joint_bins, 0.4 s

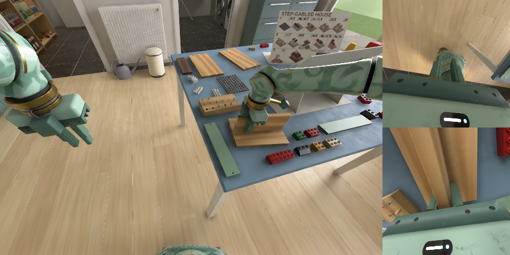R joints 113 34 -122 88 -104 78 -66, 566 -227 35, 1 -4 -100, -100 -6 -1, 22. L joints 119 68 -95 130 138 -114 114, 400 280 181, 1 0 -100, 26 -97 0, 22. Torso joints 233. Base. Head 0 50. Camera 190 1 482, 64 0 -77, 0 -100 0

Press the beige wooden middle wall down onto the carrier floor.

123 168 132 108 153 125 62 50 127 128 128 128 127 128 127 51 128 128 128 128 128 128
